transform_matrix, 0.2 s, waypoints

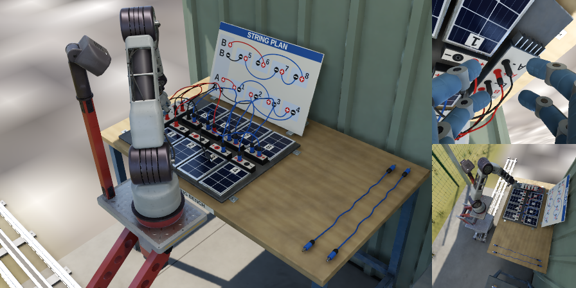R 591 466 207, 24 43 -87, -59 77 22, 43, tips 18 -29 147, 18 30 147, -18 23 146, -18 -23 146. Camera -415 -1007 1267, 55 60 -58, 71 -70 -6
matrix: -0.768 -0.593 0.242 0.591 -0.463 0.775 0.430 0.466 -0.442 0.218 -0.870 0.207; gripper: 0.043; thumb: 0.018 -0.029 0.147; index: 0.018 0.030 0.147; middle: -0.018 0.023 0.146; ring: -0.018 -0.023 0.146

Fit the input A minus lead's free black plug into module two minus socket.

matrix: -0.717 -0.696 0.030 0.599 -0.637 0.672 0.379 0.403 -0.284 0.253 -0.925 0.217; middle: -0.018 0.023 0.145
